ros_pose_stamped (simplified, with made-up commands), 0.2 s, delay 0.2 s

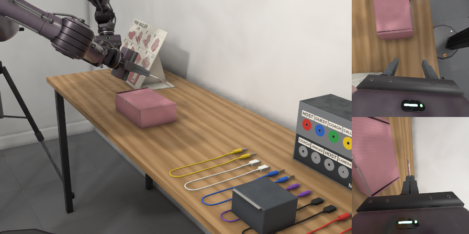R 557 122 994, 82 33 -47, 43 18 88, 0. L 427 386 960, 8 -42 -91, -98 -18 0, 64. Base. Camera 438 -1463 1446, 14 92 -37, 99 -14 1
right_pose: {position: {x: 0.5573, y: 0.1220, z: 0.9938}, orientation: {x: 0.477, y: 0.712, z: 0.426, w: 0.289}}
right_gripper: {position: 0.0001}
left_pose: {position: {x: 0.4266, y: 0.3861, z: 0.9604}, orientation: {x: 0.751, y: -0.624, z: 0.168, w: 0.138}}
left_gripper: {position: 0.0642}
base: {forward: 0.0000, left: 0.0000, turn_left: 0.000}

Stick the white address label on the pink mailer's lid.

right_pose: {position: {x: 0.5539, y: 0.1602, z: 0.9623}, orientation: {x: 0.476, y: 0.713, z: 0.430, w: 0.285}}
left_pose: {position: {x: 0.4268, y: 0.3881, z: 0.9596}, orientation: {x: 0.751, y: -0.624, z: 0.168, w: 0.139}}
base: {forward: -0.0001, left: 0.0002, turn_left: 0.000}
